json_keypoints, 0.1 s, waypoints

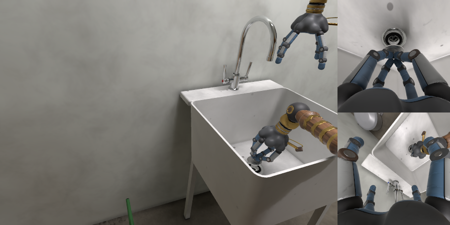R 681 -335 503, 0 0 -100, 0 100 0, 195, tips 0 -110 179, 109 0 179, 0 109 179, -109 0 179. L 578 -145 80, 24 25 -94, -97 4 -24, 8, tips 0 15 178, 15 0 178, -1 -13 177, -13 0 177. Camera -3 502 762, 81 -28 -51, -32 -95 1
{"right": {"points": [681.0, -335.0, 622.6, 680.9, -442.6, 502.5, 680.7, -227.2, 502.7], "thumb": [0.0, -109.6, 178.9], "index": [109.4, 0.0, 179.0], "middle": [0.0, 109.4, 179.0], "ring": [-109.4, 0.0, 179.0]}, "left": {"points": [548.7, -175.2, 192.3, 564.4, -144.6, 76.5, 591.6, -145.7, 83.3], "thumb": [0.0, 14.6, 177.7], "index": [15.3, 0.0, 178.5], "middle": [-1.1, -13.0, 176.9], "ring": [-12.8, -0.1, 177.2]}}

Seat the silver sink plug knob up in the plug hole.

{"right": {"points": [681.8, -334.0, 622.5, 681.8, -441.7, 502.5, 681.6, -226.3, 502.5]}, "left": {"points": [546.9, -179.4, 176.0, 566.5, -149.7, 60.9, 585.9, -150.4, 65.8], "thumb": [-1.0, 6.6, 173.6], "index": [-0.6, 2.4, 169.6], "middle": [0.7, 1.1, 168.0], "ring": [4.2, -4.1, 166.2]}}
